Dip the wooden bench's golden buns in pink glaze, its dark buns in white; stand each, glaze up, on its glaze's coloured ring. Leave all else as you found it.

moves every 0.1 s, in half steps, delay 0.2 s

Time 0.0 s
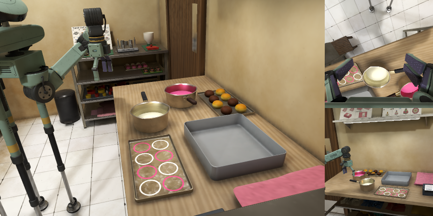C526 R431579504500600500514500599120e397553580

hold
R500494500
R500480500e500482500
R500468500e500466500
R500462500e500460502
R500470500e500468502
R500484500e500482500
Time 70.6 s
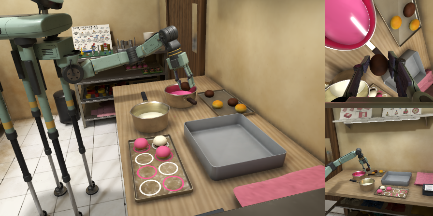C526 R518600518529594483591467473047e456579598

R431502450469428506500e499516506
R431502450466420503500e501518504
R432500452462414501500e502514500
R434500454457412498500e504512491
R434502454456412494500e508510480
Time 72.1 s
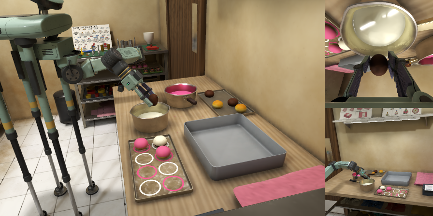C526 R482606493563576485524500597047e458576590

R506522499498500498500
R512544498497500494500
R518556497498500488500
R520558496497500484500e501526504
R518556497495500487500e500524508
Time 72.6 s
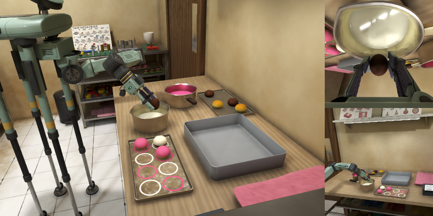C526 R485614493566573484524500597047e459581591

R516552497496500489500e499522504
R508540498498500492500e500518502
R502524500499500496516
R500512500
R500506500
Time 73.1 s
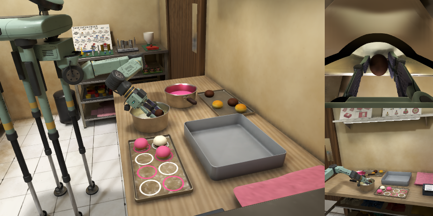C526 R488626492573566482524500597048e459586592

hold
R498498500
R488500502
R480502504
R486502503
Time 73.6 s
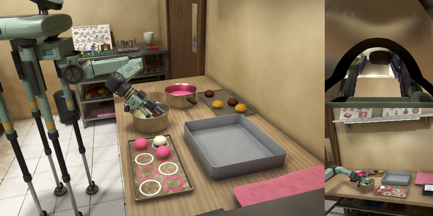C526 R487627492573566482524500597063e459587592

hold
hold
R500500500500500502483
hold
hold
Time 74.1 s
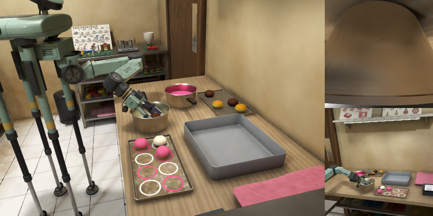C526 R485627493572567482524501597063e459587592

hold
hold
hold
hold
hold
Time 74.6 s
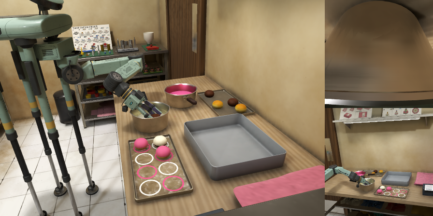C526 R485627493572567482524501597048e459587592

hold
hold
hold
hold
hold
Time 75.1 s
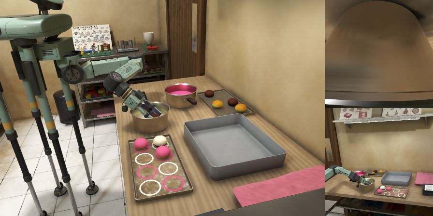C526 R485627493572567482524501597047e459587592

hold
R500492500
R500480500
R500462500
R500446500e499472496
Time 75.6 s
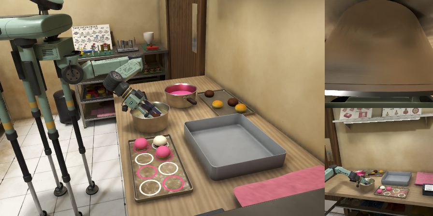C526 R485625493572567482524501597047e459587592

R500434500e498462498
R500432500e497464494
R500444500502500498500e497470496
R500454500506504497500
R500474500515514493500
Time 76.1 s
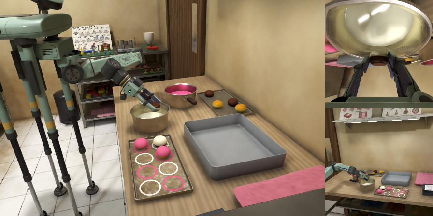C526 R485609493572567482524500597047e458578592

R500488500524524489500
R502496500539536482500
R500498500553546478500e485446509
R500500500564554473500
R500500500572558472500
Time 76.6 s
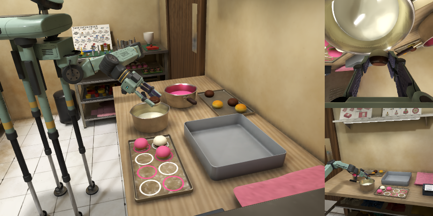C526 R485605493576562481546468583047e456569593

R500500500574558472500e490470500
R500498500576558471500e498498502
R500500500576554471500e502506500
R500500500577552469500e504508499
R500498500577550469500e502500498
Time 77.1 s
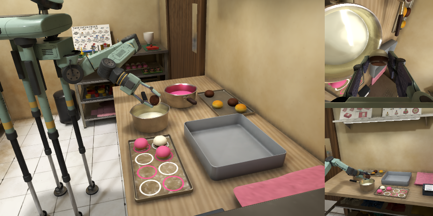C526 R485605493582553480555416502047e454562593

R502498500579550468500e500500500
R502498498581546468500e501496496
R501500496583544468500e504500489
R503500483585544467500e508502476
R508498466583540468500e513504461
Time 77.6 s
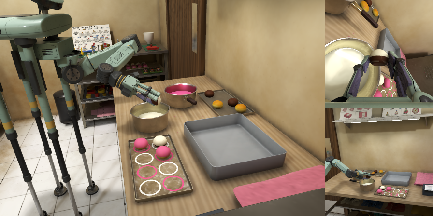C526 R486605492587544479518430431047e454562592

R513498439576536469500e516500434
R516500415570532472500e516496411
R519500397555524479500e512494394
R520498384538516485500e511512390
R522498380521508492500e509530388
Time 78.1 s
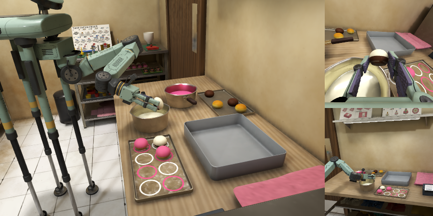C526 R489605474591536478480490403047e458561573

R522502382e502532394
R522500382500502500500e495528399
R522500380e487526399
R522504380e478526396
R520512384e471526400
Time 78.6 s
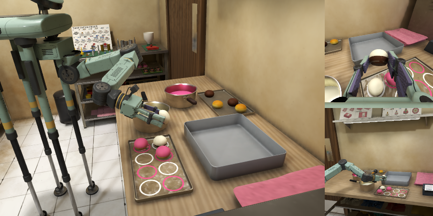C526 R495604442591535478477500403047e457569543

R518534401
R515554418
R511558443
R508542466
R503522485
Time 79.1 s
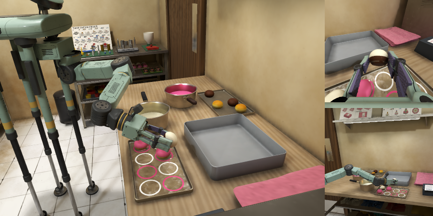C526 R500614417591535478477501403047e449579520

hold
hold
hold
hold
R502514498
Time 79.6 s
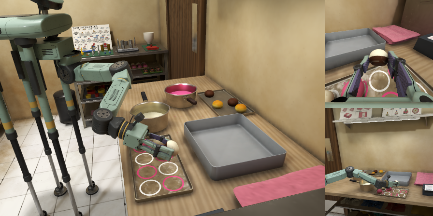C526 R500617416591534477476500403047e449581519

R506530497502500502500
R509538496503500504500
R513538495
R511538496500500502500
R509536496501502504500
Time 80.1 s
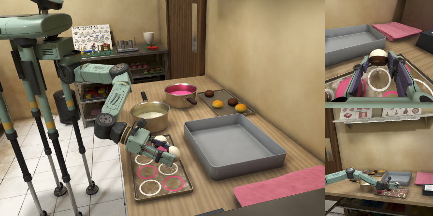C526 R502624415591536478476500403047e448585517

R506526497
R502518500500500500500
hold
hold
hold
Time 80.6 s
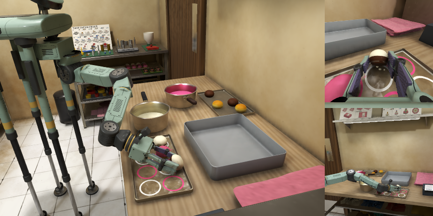C526 R504631414590537478476501403047e448589516

hold
R500500500500500500514
hold
hold
hold
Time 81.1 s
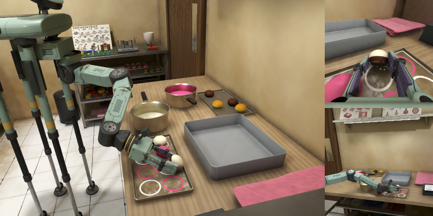C526 R504630414590537478476500403057e448589516

hold
hold
hold
hold
hold
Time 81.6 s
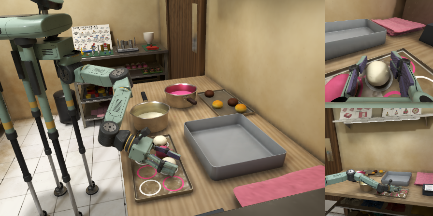C526 R504630414590537478476500403061e448589516

hold
hold
R500474500e501482504
R500444502e501462506
R506410509
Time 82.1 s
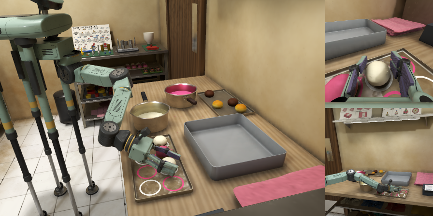C526 R504629414590537478476500403061e448587516

R514400520500500502500
R526428540498498502500
R538466560498498502506
R552490578499498504500
R558496589499496504500e532484581
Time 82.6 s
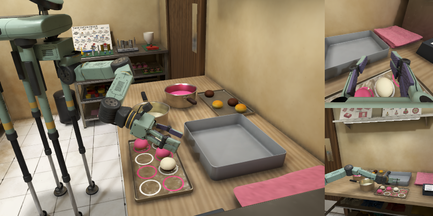C526 R509610423590538478476500403061e452577526

R564500598499496504500e529482588
R561504596499496506500
R566504599497494507500
R564500598497496507500
R564500598499496506500
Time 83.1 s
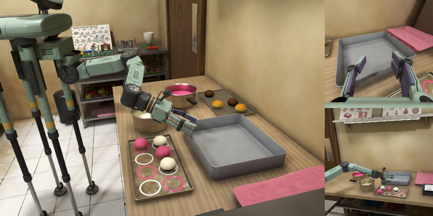C526 R525609448588542480480497402067e460574549

R561500596499496504500e505492577
R561500596499496504500
R564500598497494507500
R564502600497494507500
R564500598497496505500
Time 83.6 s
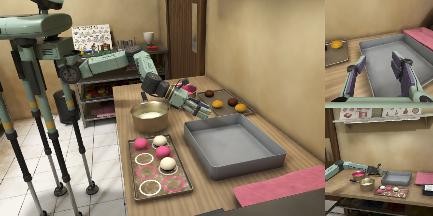C526 R542609474587547483484494401067e461573570

R561500596499496504500e491498559
R562500600499496506500e490498555
R562500598497496507500e491502549
R561500594497496505500e491502540
R564500598499496504500
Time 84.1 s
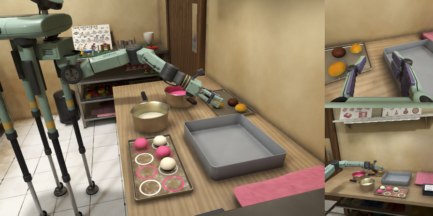C526 R561610504584552486489491401067e459574586

R561500596499496506500
R559502597497496505500
R559506597497496505500
R553518584499496504500
R543528565
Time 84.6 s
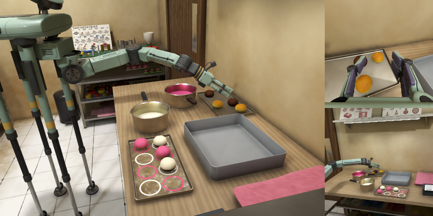C526 R576610527582555487492489401067e457576594

R529530545500498500500
R517520527e500508502
R507510513
hold
hold
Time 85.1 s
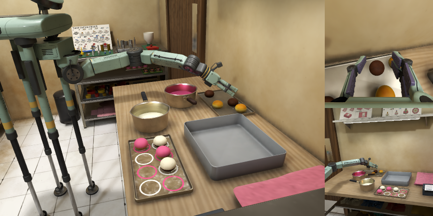C526 R584616538582556488494488401067e457580595

R500500500
hold
hold
R504516499
R506532499
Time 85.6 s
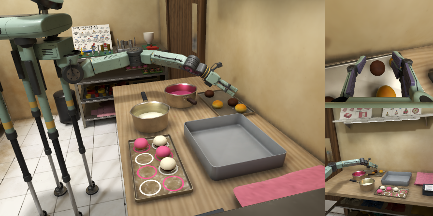C526 R584616539582556488494488401067e457580595

R510542498
R514542497
R512542498
R510538498
R506528499
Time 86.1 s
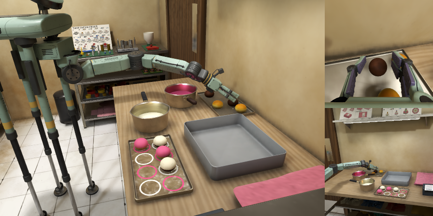C526 R586626538582556488494488401067e459586592

R502516500
R498510500
R498504500
hold
R500498502500500502479
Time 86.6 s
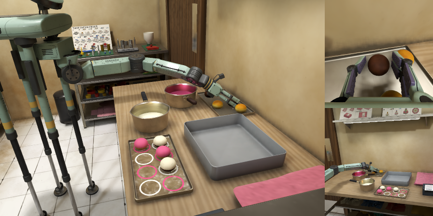C526 R587631538582556488494488401067e459589591

hold
hold
hold
hold
hold
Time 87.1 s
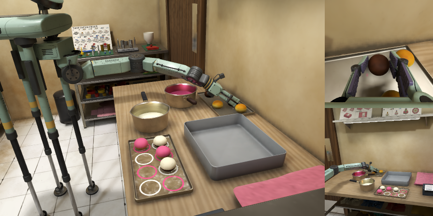C526 R587630538582556489494489401052e459589591

hold
hold
hold
hold
hold
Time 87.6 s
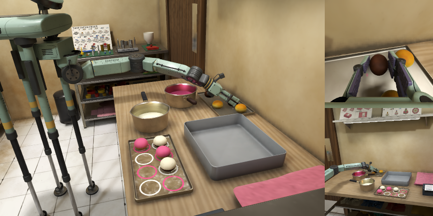C526 R587630538582556488494489401047e459589591

hold
hold
hold
R502484500
R500460498498498500500
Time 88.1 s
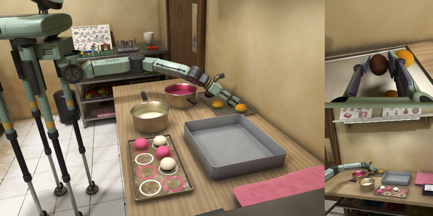C526 R587630538582556488494489401047e459589591

R489420494493496503500e497454505
R476392490487490507500e493438507
R456386482474482513500e488436512
R435402470461472522500e488442511
R413432462451460530500e488456512
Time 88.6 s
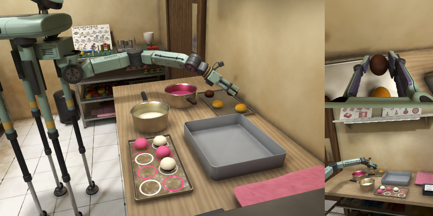C526 R580607535579560488505474404047e458577593

R396464455442448536500e489470514
R391490454442442536500e490480514
R391500454443438533500e492486512
R391504452443436531500e494494511
R389504450443432529500e496498509
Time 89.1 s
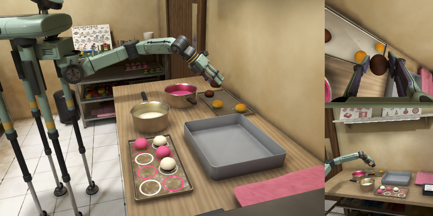C526 R555600524566574488554443438047e454569597

R389502450444430527500e497498507
R389502450448430524500e499500504
R389502452449430520500e500504502
R391502454448430518500e502508500
R391502452446430515500e504510497
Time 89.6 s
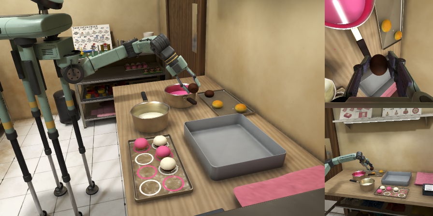C526 R522600510556581487582447523047e453569600

R391502450445430513500e507512493
R391504450445430511500e510514486
R395508453447436510500e512516477
R409518459452444507500e514522477
R426528465460456506500e514526475
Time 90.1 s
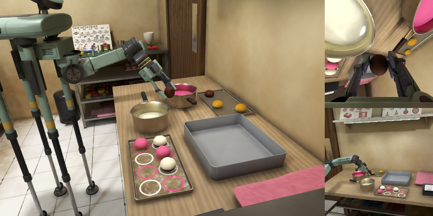C526 R495600499558579483554479582047e455572597

R446528474473470505500
R467522486484482503500
R484512493492492502500
hold
hold
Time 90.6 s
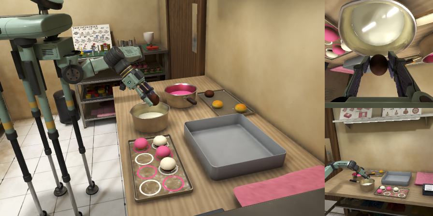C526 R483606493561577480531500595047e458577593

hold
hold
R504520499500500498500
R507544497497500493500
R513558495495500487500
